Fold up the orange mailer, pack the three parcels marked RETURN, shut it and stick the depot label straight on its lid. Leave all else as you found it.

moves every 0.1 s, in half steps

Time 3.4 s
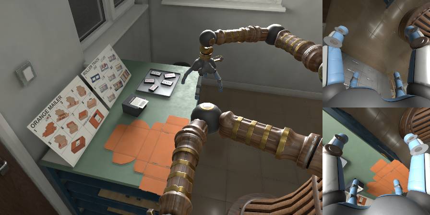C542 R555684504500600500465500406196t500390679i609500679m500609679r391500679e654624537 L503685286500600500535500594195t500610679i610500679m500390679r390500679e539629382

R501498496 L500500498
B497496502
R502498498 L503500496 B491486508
B482473516
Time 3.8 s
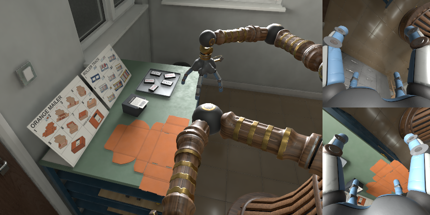C542 R556684504500600500466500406196t500390679i609500679m500609679r391500679e655624539 L507686286501600500534500594195t500610679i610500679m500390679r390500679e541629383

B475462521
B471456524
B471455524
B474460522
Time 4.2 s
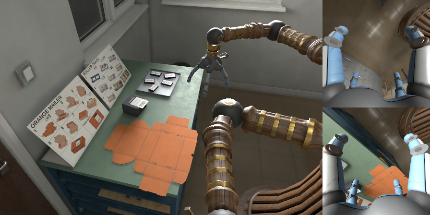C542 R566684511500600500473500404196t500390679i609500679m500609679r391500679e660624551 L533684289500600500527500596195t500610679i610500679m500390679r390500679e558629387

B480469517
L493506493 B488482511
hold
hold
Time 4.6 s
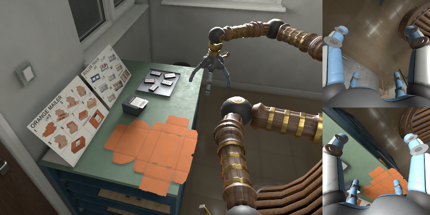C542 R568684512500600500476500403196t500390679i609500679m500609679r391500679e661624557 L541685290500600500524500597195t500610679i610500679m500390679r390500679e565629389

hold
hold
hold
hold
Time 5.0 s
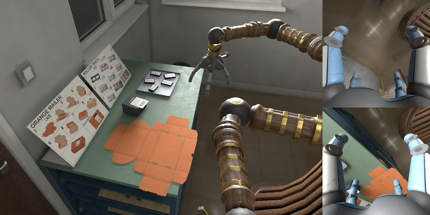C542 R567684512500600500476500403196t500390679i609500679m500609679r391500679e662624556 L540685289500600500524500597195t500610679i610500679m500390679r390500679e565629389

hold
hold
hold
hold
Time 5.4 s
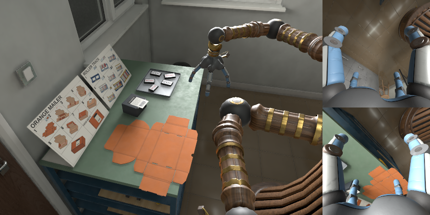C542 R567684512500600500476500403196t500390679i609500679m500609679r391500679e662624557 L540685290500600500524500597195t500610679i610500679m500390679r390500679e565629389

R522484500486494500500t500504500i496500500m500496500r504500500 L463474502502504502500t500495500i495500500m500505500r505500500
R543468499470490497500t500510500i490500500m500490500r510500500 L424450505503506507500t500490500i490500500m500510500r510500500
R545458495463492494500t500511500i489500500m500488500r512500500 L412440507503506507500t500489500i488500500m500512500r512500500e483448481
R537452486463496492500t500510500i489500500m500489500r511500500 L412442505503508507500t500491500i489500500m500511500r511500500e486418487
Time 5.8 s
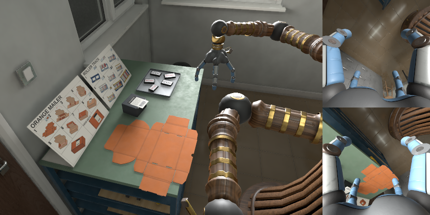C542 R575677511503598479481480404178t500401679i599500679m500598679r402500679e669628558 L525675291497600501528499596178t500599679i598500679m500402679r402500679e563622386

R524446476463500490500t500507500i489500500m500489500r511500500e506498501 L408444505503508509500t500493500i489500500m500511500r511500500e487420482
R516442468464506486500t500505500i489500500m500489500r511500500e497468504 L408444503503508509500t500495500i489500500m500511500r511500500e484444475
R502438462466512484500t500505500i489500500m500489500r511500500e484468501 L410444503503508509500t500494500i489500500m500511500r511500500e485458471
R491438458470516485500t500506500i489500500m500489500r511500500e470488495 L412444503503506509500t500494500i489500500m500511500r511500500e487466467
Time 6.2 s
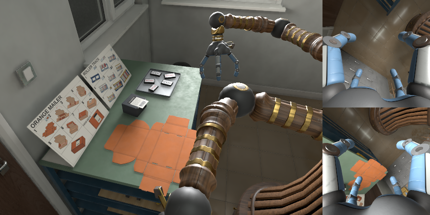C542 R577664503510588454472458414157t500409679i586500679m500585679r415500679e671624558 L504663293492600504534499594157t500591679i585500679m500415679r415500679e560608381

R479440456473518481500t500508500i489500500m500489500r511500500e457496491 L414440508503508509500t500492500i489500500m500511500r511500500e488466465
R469444454475520478500t500508500i489500500m500489500r511500500e445492489 L417436508501508508500t500492500i489500500m500511500r511500500e488464465
R457450454481524479500t500509500i489500500m500489500r511500500e442488486 L425426510494506509500t500491500i488500500m500512500r512500500e495466479
R447458453485528479500t500509500i489500500m500489500r511500500e440486484 L437416512488504510500t500491500i488500500m500512500r512500500e501468492
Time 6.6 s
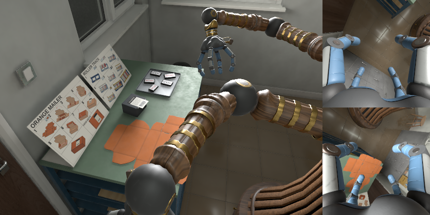C542 R569652493514578439451451428134t500419679i572500679m500572679r428500679e661621557 L486647295488599502539503592133t500581679i572500679m500428679r428500679e558599374

R437468451489532482500t500509500i488500500m500488500r512500500e440488482 L447410513484504510500t500491500i488500500m500512500r512500500e506472501
R429480452494534485500t500509500i488500500m500488500r512500500e442488482 L449406514482504509500t500491500i488500500m500512500r512500500e504472499
R421494454500534490500t500509500i488500500m500488500r512500500e441502478 L449408516482504509500t500491500i488500500m500512500r512500500
R414508455505536495500t500511500i487500500m500487500r513500500 L449408514482506509500t500489500i488500500m500512500r512500500
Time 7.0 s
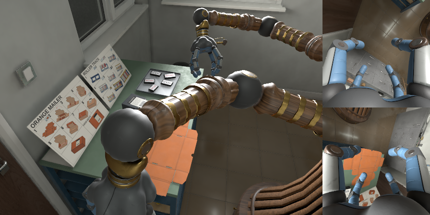C542 R552649483506575434429456444108t500431679i559500679m500558679r442500679e649619553 L474627299482598489541518590107t500569679i558500679m500442679r442500679e559592374

R412524459511536498500t500512500i487500500m500487500r513500500 L449410512480504509500t500488500i487500500m500512500r512500500
R411534465516536503500t500512500i487500500m500487500r513500500e451488478 L451410512480502511500t500488500i487500500m500513500r513500500
R416548472519532507500t500513500i487500500m500487500r513500500e461484481 L455410513473502514500t500487500i487500500m500513500r513500500
R422558479522530512500t500513500i487500500m500487500r513500500 L457410513467500515500t500487500i487500500m500513500r513500500
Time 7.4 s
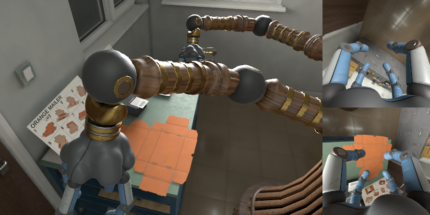C542 R534657477492581441418461457081t500444679i545500679m500545679r455500679e639616549 L464609301475593474541534585081t500556679i544500679m500455679r455500679e559587373

R431570490526526515500t500513499i487500499m500487499r513500499 L457414515465498514500t500487500i487500500m500513500r513500500
R437574500529520519500t500513499i486500499m500486499r514500499e474494485 L455412513465498514500t500487500i487500500m500513500r513500500
R448582509531514521500t500513500i487500500m500487500r513500500e480498488 L460420511465498514500t500487499i487500499m500513499r513500499
R458584519530510525500t500512500i488500500m500488500r512500500e491506494 L464426510467498517500t500487499i488500499m500513499r513500499
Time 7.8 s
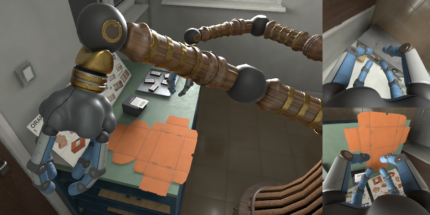C542 R518676479473589464417459462045t500463679i528500679m500527679r473500679e634615546 L452587304467578448534562571045t500537679i527500679m500472679r472500679e560586373

R469586529530504527500t500511500i495500500m500494500r506500500 L470438507466496519500t500487500i494500500m500506500r506500500
R480580537528498527500t500512500i495500499m500495499r505500499 L477450506466496519500t500489500i495500500m500505500r505500500
R492550525517496517500t500507500i498500499m500498499r502500499 L479458507464496518500t500495500i498500499m500502499r502500499
R501516508507498507500t500505496i486500494m500487494r513500494 L479458505464496518500t500495496i487500494m500513494r513500494
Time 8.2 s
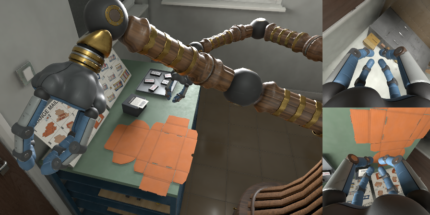C542 R513690485460589476424454455027t500475679i522500678m500521679r479500679e635619546 L446575306459558429522581554027t500525679i521500679m500479679r479500679e559591375

Rt500502500i498500500m500499500r501500500 L481458503467494517500t500498500i499500500m500501500r501500500
Rt500504499i497500498m500496498r504500498 L484462499467494517500t500498499i498500499m500502499r502500499
Rt500511496i489500493m500489493r511500493 L486468498466498519500t500492497i491500495m500509495r509500495
Rt500500501i503500502m500503502r497500502 L490476498468502521500t500484491i477500486m500523486r523500486
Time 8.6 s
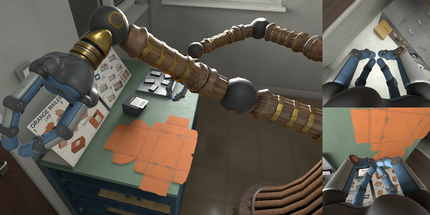C542 R513690485460589477424453454015t500480677i515500675m500515675r485500675e636619547 L442567306456536418511593535018t500521677i516500676m500484676r484500676e558600377

Rt500499500i501500501m500501501r499500501 L496482499470504523500t500485492i478500486m500522486r522500486
Rt500503498i494500497m500494497r506500497 L500486498472508524500t500507505i511499506m500490506r489499506
Rt500499501i502500501m500502501r498500501 L503490496471508526500t500509505i509498505m500492505r491498505e506590511
Rt500503499i496500498m500496498r504500498 L505492493469508525500t500506503i507499503m501494503r493499503e506592503
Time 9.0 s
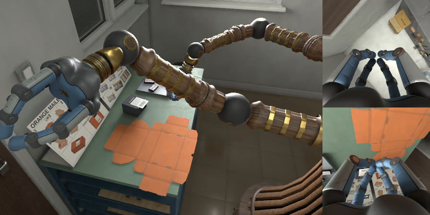C542 R513690485460589477424454454012t500482676i513500675m500514675r487499675e636619547 L441562307447506415492599512018t500521678i516500677m500484677r484500677e560618381

Rt500506497i492501495m500491495r508501495 L505496493470510523500t500502501i504500501m500496501r496500501e505594493
Rt500498502i507500503m500507503r493500503 L505496493472510524500t500499501i504500502m500496502r496500502e505590483
L503498492471508526500e503588470
L503498492471510526500
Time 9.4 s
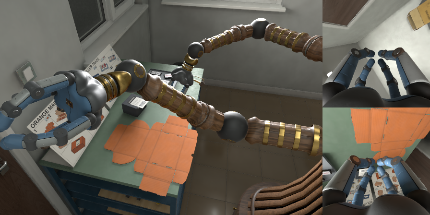C542 R513690485460589477424454454019t500480678i518500677m500518677r482499677e636619547 L440560307443478421475596492021t500521679i520500679m500480679r480500679e561637379

Rm500504502 L503500492476518520500m500499500
L507500493481524515500
L510498491488518508500
L507498495
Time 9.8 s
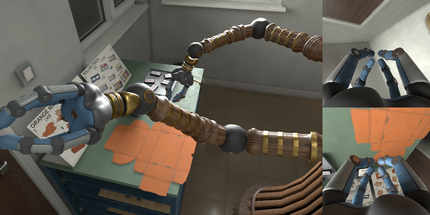C542 R513690485460589477424454454022t500479679i521500678m500521679r480499678e636619547 L441559307436464432464592486022t500521679i521500679m500479679r479500679e564650376

hold
hold
R500498498
hold
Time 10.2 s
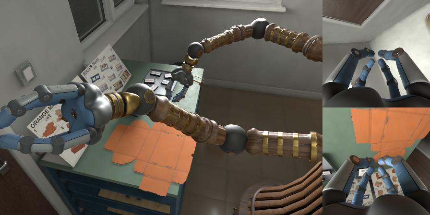C542 R513690485460589477424454454022t500479679i521500678m500521679r480499678e636619547 L441559307436464432464592485022t500521679i521500679m500479679r479500679e564650376

L505498493
R503496496 L508498491
hold
hold
hold
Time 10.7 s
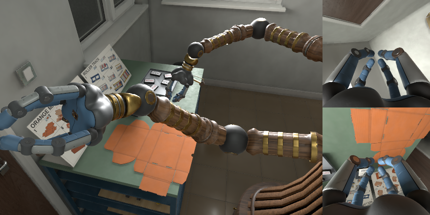C542 R513690485460589477424454454022t500479679i521500678m500521679r480499678e636619547 L441559306436464432464592485022t500521679i521500679m500479679r479500679e564650376

L503502494495514505500
L505506495488526510500
R503496496 L507506495484526511500e514540490
L509504493486524510500e507548461
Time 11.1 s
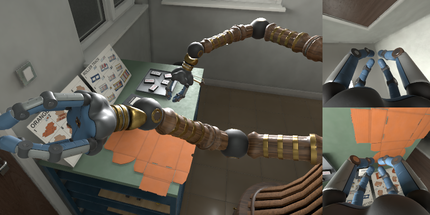C542 R513690485460589477424454454022t500479679i521500678m500521679r480499678e636619547 L441560307429456445457589484022t500521679i521500679m500479679r479500679e567656375

L509504493487522508500e500566417
L507510495483522507500e501578387
L504514499481524507500e506574377
L504518503479526507500e513564376
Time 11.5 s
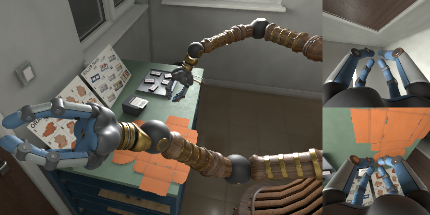C542 R513690485460589477424454454022t500479679i521500678m500521679r480499678e636619547 L442561308424447463450585482022t500521679i521500679m500479679r479500679e567671354

L505522507477528506500e519556373
L506528511475526504500e524548372
L508532513476524500500e527538375
L508534515478522498500e527528377
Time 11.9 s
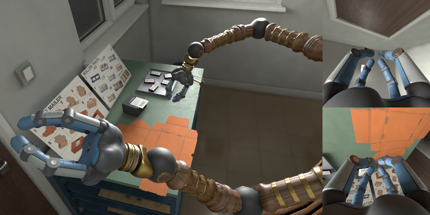C542 R513689485460589477424454454022t500479679i521500678m500521679r480499678e636619547 L443566312421441486444580478022t500521679i521500679m500479679r479500679e572682329

L507536517478522498500e529518379
L507538519476522498500e530510379
L509544522477520494500e535502378
L511558528476520488500e538498381
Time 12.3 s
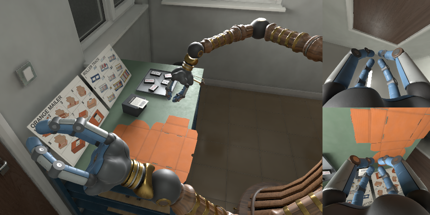C542 R513690485460589477424454454022t500479679i521500678m500521679r480499678e636619547 L444575317419442507442577474022t500521679i521500679m500479679r479500679e579686306

L512566535472522483500e539492387
L512570538472522483500
L513570543473520481500
L513578543473518477500
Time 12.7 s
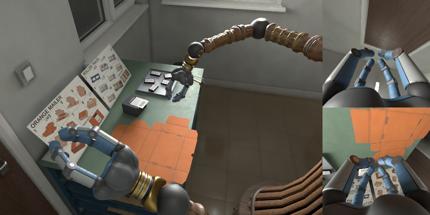C542 R513689485460589477424454454022t500479679i521500678m500521679r480499678e636619547 L447591326415455529447579467022t500521679i521500679m500479679r479500679e588685285

L515582545472518473500
L515584545472516471500
L514584547474514471500
L514584549474512471500
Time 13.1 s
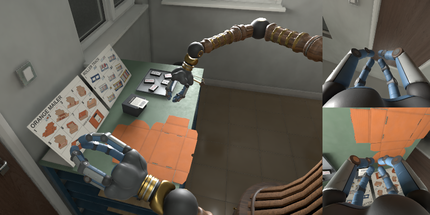C542 R513689485460589477424454454022t500479679i521500678m500521679r480499678e636619547 L449610337413479544459581458022t500521679i521500679m500479679r479500679e593679271

L514584549474512471500
L514584549475510469500
L514584547475508469500
L516580549475508469500
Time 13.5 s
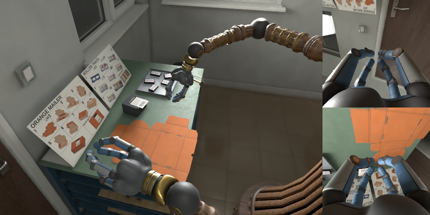C542 R513689485460589477424454454022t500479679i521500678m500521679r480499678e636619547 L452630348414506551473579445022t500521679i521500679m500479679r479500679e593674266

L518578548477508470500
L522576548477506468500
L525576547477504468500
L525574547477504470500e464462508
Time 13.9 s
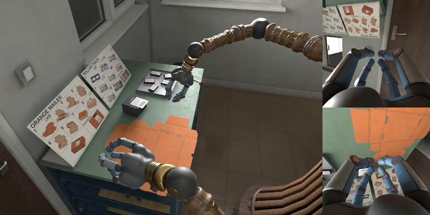C542 R513689485460589477424454454022t500479679i521500678m500521679r480499678e636619547 L457649358421535551488573433022t500521679i521500679m500479679r479500679e588669266

L527572545479504468500e462458512
L528562539481504466500e459458515
L529556535486504465500e459458517
L531554534486504463500e458460523
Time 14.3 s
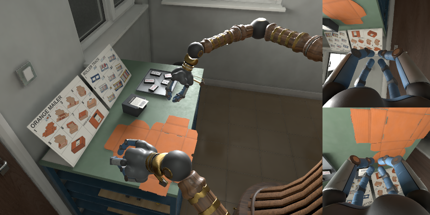C542 R513690485460589477424454454022t500479679i521500678m500521679r480499678e636619547 L463665367435559547503565424022t500521679i521500679m500479679r479500679e581661268

L533552534488504463500e456464531
L535552534490502464500e460470534
L537550535492502462500
L541550535496500461500
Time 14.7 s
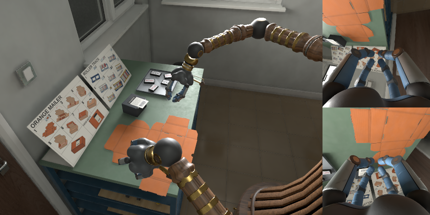C542 R513689485460589477424454454022t500479679i521500678m500521679r480499678e636619547 L470676373452576543517556419022t500521679i521500679m500479679r479500679e574655274

L543548536498498463500
L543548536500498464500
L539544531502500466500
L523526518499500480500
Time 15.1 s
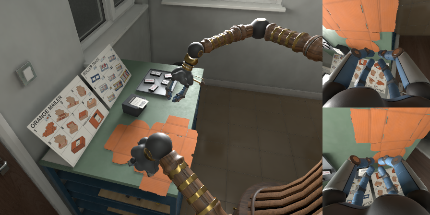C542 R513690485460589477424454454022t500479679i521500678m500521679r480499678e636619547 L480689382477587543534548419022t500521679i521500679m500479679r479500679e569656282

hold
hold
hold
L502498498
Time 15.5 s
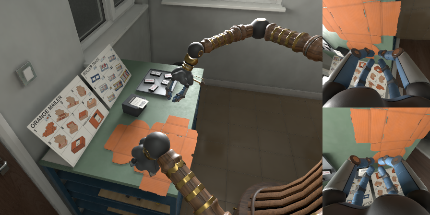C542 R513689485460589477424454454022t500479679i521500678m500521679r480499678e636619547 L481690383480588542535547419022t500521679i521500679m500479679r479500679e569655283

hold
R502500500 L502498502
L501498504
hold
R504498501
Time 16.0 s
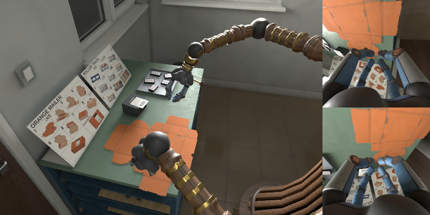C542 R513690485460589477424454454022t500479679i521500678m500521679r480499678e636619547 L481690383480588542535547419022t500521679i521500679m500479679r479500679e568655283

hold
hold
hold
Re492500497 L502496500e493496503
R502496498e492504497 Le491500503
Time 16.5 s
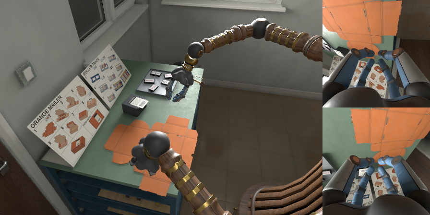C542 R513690485460589477424454454022t500479679i521500678m500521679r480499678e636619547 L481690383479588542535547419022t500521679i521500679m500479679r479500679e568655283

Re494512497 Le491508505
Re494516497 Le491512507
Re494520497 Le489514506
Re494522497 Le489516506
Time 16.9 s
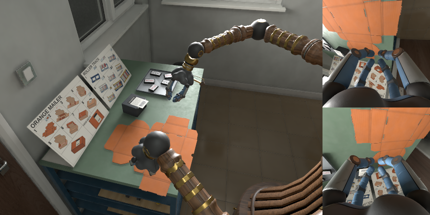C542 R513690485460589477424454454022t500479679i521500678m500521679r480499678e636621547 L481690384479588542535547419022t500521679i521500679m500479679r479500679e567657283

Re492520497 Le489516506
Re492520497 Le489516506
Re492522497 Le489516506
Re492520497 Le489514506
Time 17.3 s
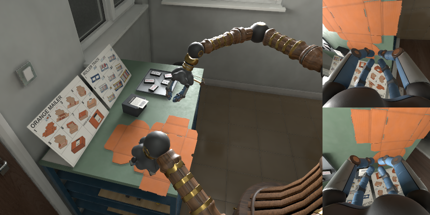C542 R513690485460589477424454454022t500479679i521500678m500521679r480499678e636625547 L481690384479588542535547419022t500521679i521500679m500479679r479500679e565661283

R500498500e492518497 L502498498e491512507
R502500498e492516497 Le493510507
R502500498 L502500500
hold
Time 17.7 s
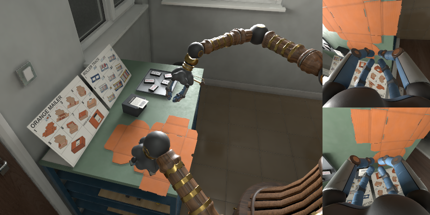C542 R513690485460589477424454454022t500479679i521500678m500521679r480499678e636628547 L481690383479588542535547419022t500521679i521500679m500479679r479500679e564663283

hold
L502500498
hold
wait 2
Le495476493
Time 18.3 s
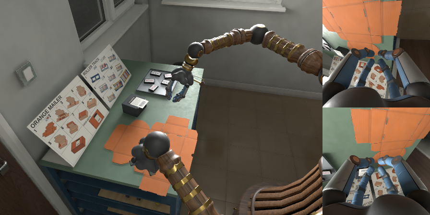C542 R513690485460589477424454454022t500479679i521500678m500521679r480499678e636628547 L481690383479588542535547419022t500521679i521500679m500479679r479500679e564663283

L502498500e495452481
Le495440479
Le494440485
Le496436485
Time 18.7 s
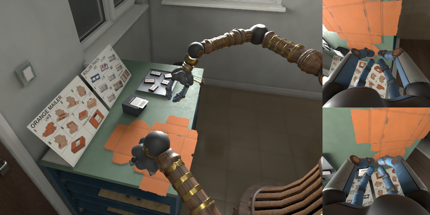C542 R513690485460589477424454454022t500479679i521500678m500521679r480499678e636628547 L481690384479588542535547419022t500521679i521500679m500479679r479500679e564651278

L502498498502500498500e498438488
Le497438493
Le496434497
Le496436501
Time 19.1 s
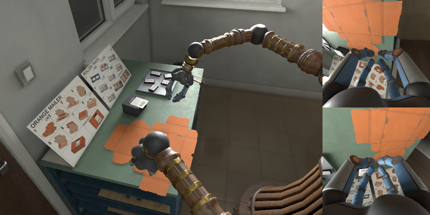C542 R513690485460589477424454454022t500479679i521500678m500521679r480499678e636628547 L481690384480588542536547419022t500521679i521500679m500479679r479500679e564636275

Le497438506
Le496438510
Le498440512
Le500442512
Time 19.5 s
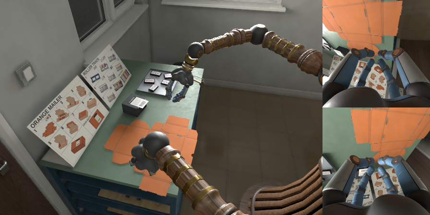C542 R513690485460589477424454454022t500479679i521500678m500521679r480499678e636628547 L481690384480588542536547419022t500521679i521500679m500479679r479500679e564621275

Le499446516
Le499446520
Le498446524
Le497448528
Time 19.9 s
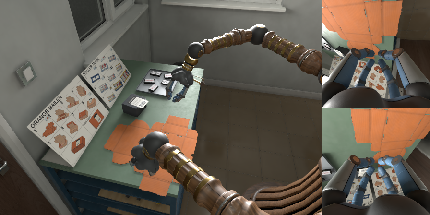C542 R513690485460589477424454454022t500479679i521500678m500521679r480499678e636628547 L481690383480588542536547419022t500521679i521500679m500479679r479500679e565608278

Le499452528
Le499456528
Le499460528
hold
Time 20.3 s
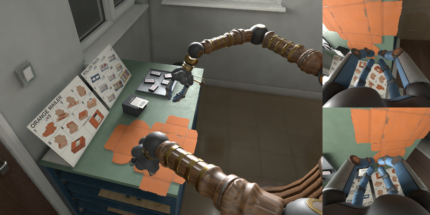C542 R513690485460589477424454454022t500479679i521500678m500521679r480500678e636628547 L481690384480588543535547419022t500521679i521500679m500479679r479500679e566596283

L502498498
hold
hold
hold
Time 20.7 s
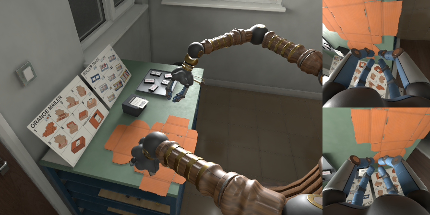C542 R513690485460589477424454454022t500479679i521500678m500521679r480499678e636628547 L481690383480588542536547419022t500521679i521500679m500479679r479500679e566595283

R482536497 L487536514
R463576494e461546479 L473576528e461558540
R453596492e456554472 L466596533e457568550
R454592494500500502500e460554473 L468590533e461568548
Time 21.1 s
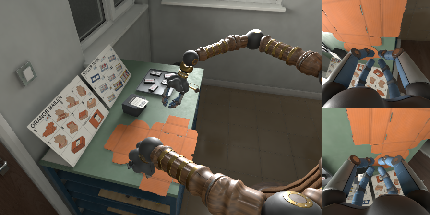C542 R506703484460589477424454454022t500479679i521500678m500521679r480500678e630635543 L476704388481588543535547419022t500521679i521500679m500479679r479500679e560605289

R459588493e461556469 L472586532e463576549
R463584492e461556467 L475584528e468576547
R473578493e468552470 L480578521e475570542
R484566497e479544478 L488566512e483558530
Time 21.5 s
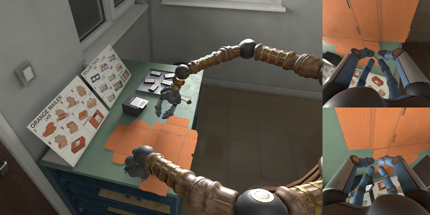C542 R497722483460588476424453454022t500479679i521500678m500521679r480500678e623646538 L470723395481588543536547419022t500521679i521500679m500479679r479500679e554619298

R494546499e486532486 L497546506e489540518
R500526498 L502526500e494526513
R502516498 L504514499
R502514500 L502512498
